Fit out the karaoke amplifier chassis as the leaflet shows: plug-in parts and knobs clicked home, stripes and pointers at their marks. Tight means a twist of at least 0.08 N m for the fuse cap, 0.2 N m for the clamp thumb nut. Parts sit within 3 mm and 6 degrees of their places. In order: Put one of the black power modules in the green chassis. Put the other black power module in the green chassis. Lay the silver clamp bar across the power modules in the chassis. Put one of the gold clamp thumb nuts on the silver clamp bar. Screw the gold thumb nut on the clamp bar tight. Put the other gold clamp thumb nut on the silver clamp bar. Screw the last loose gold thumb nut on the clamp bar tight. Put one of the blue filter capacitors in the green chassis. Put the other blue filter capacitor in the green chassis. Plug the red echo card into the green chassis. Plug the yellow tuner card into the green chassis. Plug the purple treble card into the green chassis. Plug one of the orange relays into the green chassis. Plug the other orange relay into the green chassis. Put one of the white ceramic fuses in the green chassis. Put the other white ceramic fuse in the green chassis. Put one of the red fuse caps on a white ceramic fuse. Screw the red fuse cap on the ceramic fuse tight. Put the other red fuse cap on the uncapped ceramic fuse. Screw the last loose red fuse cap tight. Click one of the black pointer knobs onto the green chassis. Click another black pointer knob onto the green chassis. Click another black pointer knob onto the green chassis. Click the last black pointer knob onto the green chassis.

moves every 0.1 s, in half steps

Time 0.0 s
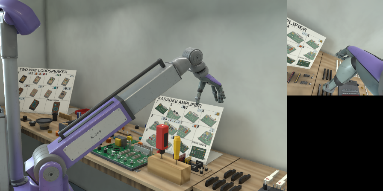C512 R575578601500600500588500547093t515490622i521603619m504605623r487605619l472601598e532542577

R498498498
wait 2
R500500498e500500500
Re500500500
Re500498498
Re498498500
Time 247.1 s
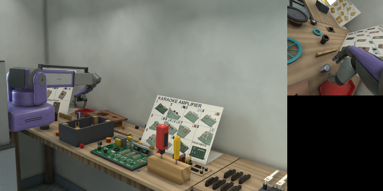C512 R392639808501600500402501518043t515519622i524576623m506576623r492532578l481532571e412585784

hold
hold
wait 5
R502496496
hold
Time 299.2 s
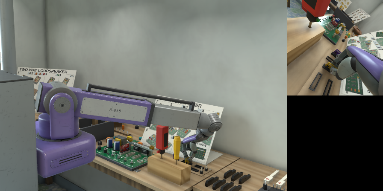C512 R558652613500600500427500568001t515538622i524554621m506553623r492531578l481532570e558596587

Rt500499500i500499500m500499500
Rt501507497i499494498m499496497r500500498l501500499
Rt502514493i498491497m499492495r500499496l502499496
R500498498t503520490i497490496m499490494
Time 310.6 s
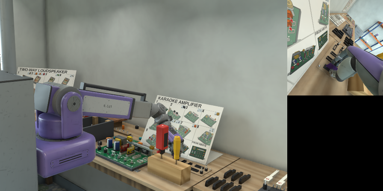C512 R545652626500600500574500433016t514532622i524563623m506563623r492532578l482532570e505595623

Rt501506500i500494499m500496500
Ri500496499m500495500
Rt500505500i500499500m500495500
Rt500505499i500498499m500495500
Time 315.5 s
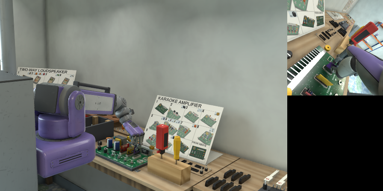C512 R497645627500600501578501438000t515542622i524555621m505553623r492528564l483531556e463588619

R500516498
R500514498
R500512498
R500512498
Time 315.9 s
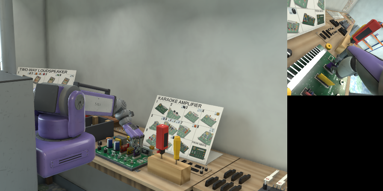C512 R497647627500600501578500438000t515542621i524555621m505553623r492528564l483531556e463590619

R502510500
hold
hold
Rt501518492m500489494
hold
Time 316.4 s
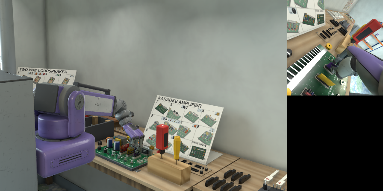C512 R497648627500600501578500438000t515542621i524554621m504553622r492528564l483531556e463591619

R500510498
R500514498
R500516498m502488494
R500518500t503520490i498493497m502491495
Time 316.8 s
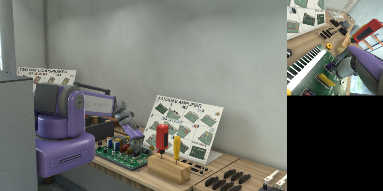C512 R497648627501600501578500438000t514542622i524554621m504552622r492528564l483531556e463591619

R500520500
R500518500
hold
hold
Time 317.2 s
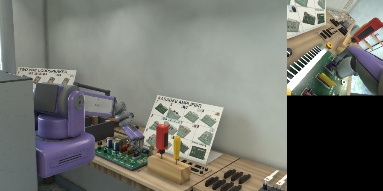C512 R497649627501600501578500438000t515542621i523555621m505553622r492528564l483531556e463592619

R500508500t501510496i499496499m500495498r500500499
R500500500t500499500i500499500m500499500r500500501l501500500
R500498500i500501500m500501500r499500500l499500500
R502496498r500500499l499500500
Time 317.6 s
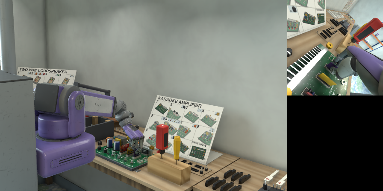C512 R497649627500600501578501438000t515540622i523556621m505554623r492528565l483531556e463592619

R502494498t500500499i500501500r500500499l500500501
R502488498t500499500i500501500m500501500l501500500
R502470504t500497500i500504500m500504500
R505452514t500496500
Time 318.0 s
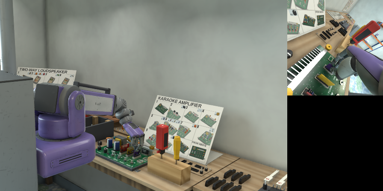C512 R497645628500600501578501438005t515538622i523558621m505557622r492528565l483531556e463589619

R515446541502498500500t500496500i500504501m500505500r500500503l500500502
R524454565500496500500t500495500i500504501m500504500r500499505l500500509
R531470587500494500500i500504501m501504500r499502508l500500507
R533486597i500503501r499501506l499501509
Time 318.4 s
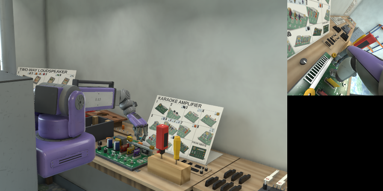C512 R502637642500600501580501440015t515533621i523563622m506562622r492529571l483530563e467583630

R533494597502496498500r499501504
R529498585502496498500r500501503l500501505
R518498551i500499500r500501503
R507500518i500498500l500501502
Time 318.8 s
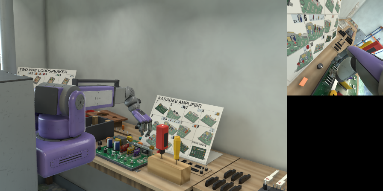C512 R507637657500600501581500441016t515532621i523564623m506563622r492530576l482531568e472583646

Rr500501502l500501502
Rl500501502
R500498498
Rt500498501i500502500
Rt500490503i499513501m499494496
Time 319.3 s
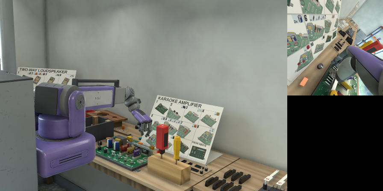C512 R507637657501600502581500442015t515532621i523563623m506563622r492531578l482532570e472583646

Rt500475503i498527500m499485489
Rt501466501i495534497m500477473
Rt500468498i495528495m500481473
Rt500480497i494516496m501490481
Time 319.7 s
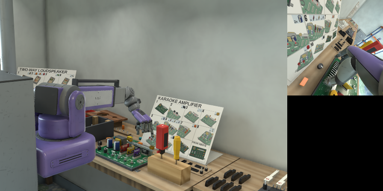C512 R507637657501600502581500442049t515504625i520593622m505543604r492531578l482532570e472583646

Rm501496492
Rm501498494
hold
R500496498t501503500i500497501
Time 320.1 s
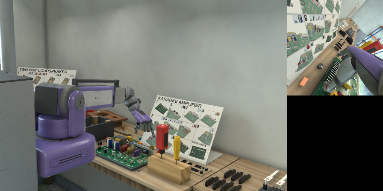C512 R507637657501600502581500442064t515490622i516603619m506536588r492531578l482532570e472583646

R498494502498500502500t501507500i500494502
R498494506t500509500i499491503
R496496512498498502500t500510500i500490503
R494498514496498502500t500511500i500489502
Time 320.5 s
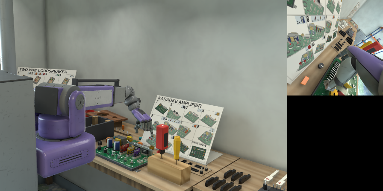C512 R506636658500600500581501442051t515500622i515594621m507536587r492531578l482532570e472582648

R493500518496498504500t500511500i500489502
R493500520496498504500t500510500i500489501
R491500522496498504500t500508500i500491501
R489500524494498504500t500506500i500491500
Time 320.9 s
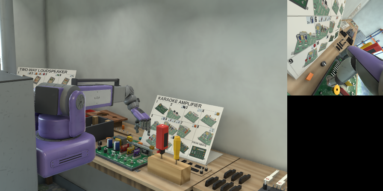C512 R504636662497600497582501443032t515512622i515581623m507536587r492531578l482532570e472582653

R489502528494498504500t500505500i500490500
R489502530494498504500t500505500
R489504528494498504500t500506500
R491506526494498504500t500507500
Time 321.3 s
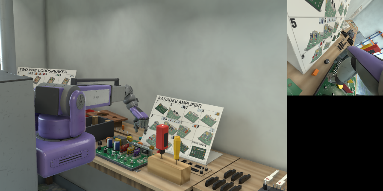C512 R502637668495600492583500444020t515519622i515571623m507536587r492531578l482532570e471583661

R491510526494498504500t500500499i500494499m500500499r500500499
R491514524494498504500t500499500i500499500
R493520518494498504500t500501500
R496524508496498504500t500505499i500499500
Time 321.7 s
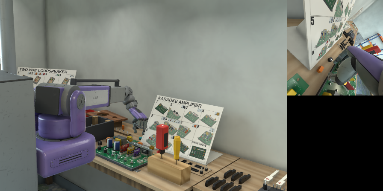C512 R500640673493599488584499445017t515520622i515569623m507536586r492531578l482532570e471586667

R498526502t501514497i501488498m500499497r500499497l501500498
R500520498t500502500i500501500m500500501r499500500l500500501
R500512498r500500501
R500504498
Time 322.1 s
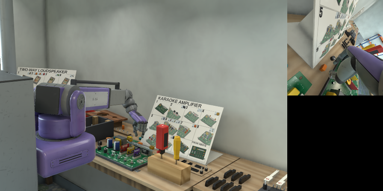C512 R500645673492599486584500446010t515527621i516567623m507536586r491531578l482532570e471590668

R500502498
hold
hold
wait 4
R504512502500502500500
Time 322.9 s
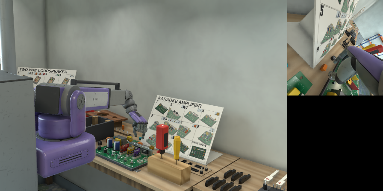C512 R500645673492599487584500446014t515525622i515570623m507536587r492531579l482532571e471591668

R508528506
R508534506
R506530502
R502526498
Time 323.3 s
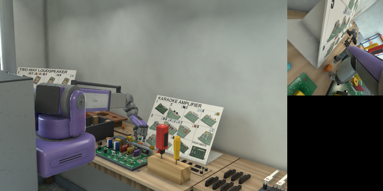C512 R501651675491599486584500445014t515525622i515570623m507536587r492531579l482532571e472596670

R500526498
R500522498
R500514498
R500506498
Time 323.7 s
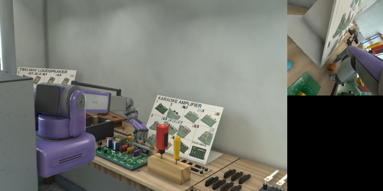C512 R501656675492599487583500445014t515525622i515570623m507536587r492531579l482532571e472600670

hold
hold
hold
Rt500504500i500497500
Rt500505500i500496500
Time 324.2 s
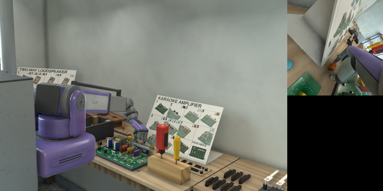C512 R501657675492599487584500445011t515526622i515569623m507536587r492531579l482532571e472600670

Rt500505500i500495500
Rt500505500i500495499
Rt500504500i501495499
Rt500499500i500501500
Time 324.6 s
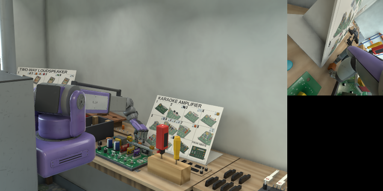C512 R501657675492599487584500445005t515530622i516564622m507536587r492531579l482532571e472600670

Rt500505498i500496499m500500498r500500498l501500499
Rt501512496i501489498m500498496r500499496l501499497
Rt501516494i502484496m500498496l502499496
Rm500498496r500499496l502499496
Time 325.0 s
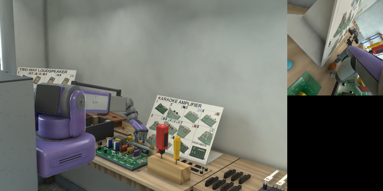C512 R501657675492599487584500445003t515532621i515564622m507535584r492531576l482531568e472600670

R500496498t502514495m500498496r500499496l502500496
R500494498m500498496r500499496l501499496
R500480496m500499496r500499496l501499496
R502462494500502500500m500499496r500499496l501499496
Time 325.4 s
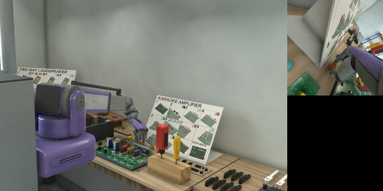C512 R501654675492599487583500445001t515532621i516563622m507533579r492529571l484530562e472599670

R503440480500504500500m500499496r500499496
R506422456500508500500m500499496r500499496l500500498
R511420426500508500500m500499496r500499496
R516436402500508500500
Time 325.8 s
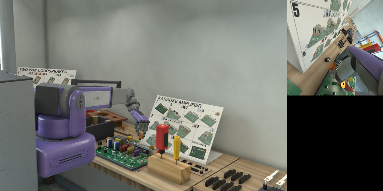C512 R502640665491599487581500441001t516532621i516563622m507531574r492528567l483530559e473587663

R516458387500508500500m500500497r500500497l500501499
R516474379500510500500
R518486377498510500500
R518498377498508500500m500501498r500500497l501501499
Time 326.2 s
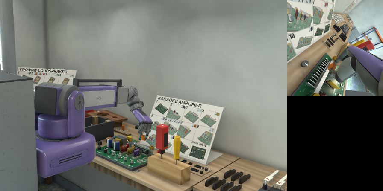C512 R506635641490599488577500436001t516532621i516563622m507532572r492528566l483531558e476582642

R516516385498508500500
R514540394498508500500
R513556422498508500500
R508562456
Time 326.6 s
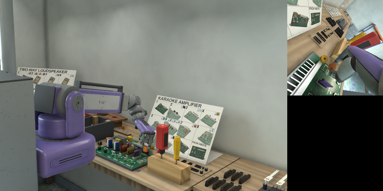C512 R508644622489599488574500432001t516532621i516563622m507533570r492528564l483531556e478587624

R503550486
R500528498
R500510500
hold
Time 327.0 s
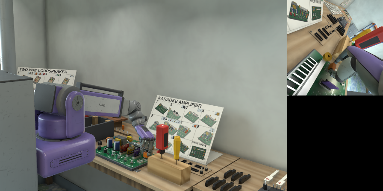C512 R508649622489599488573500432001t516532621i516563622m507533570r492528564l483531556e478593623

R500500498
R500500498
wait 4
R502500498502500498500
R502502498502498498500
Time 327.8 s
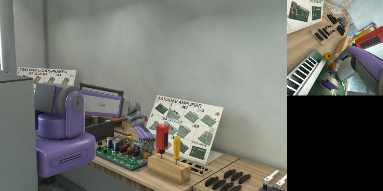C512 R508650622490599488573500432001t516532621i516563622m507533570r492528564l483531556e478593623

R502504498
R500506498
R500508498
R500508498
